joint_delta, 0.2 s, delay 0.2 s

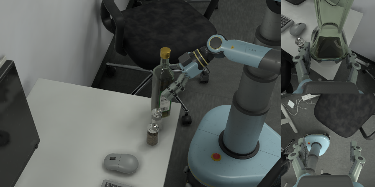R joints 30 0 86 0 -115 0, 516 -241 959, 0 0 -100, 0 -100 0, 104. L joints -40 12 124 -40 -52 69, 283 404 888, 62 53 -58, 65 -76 0, 87. Torso joints 562. Camera -50 1356 1870, 27 -65 -71, -91 -41 2

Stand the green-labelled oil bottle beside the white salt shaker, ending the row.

L387415536394579540517
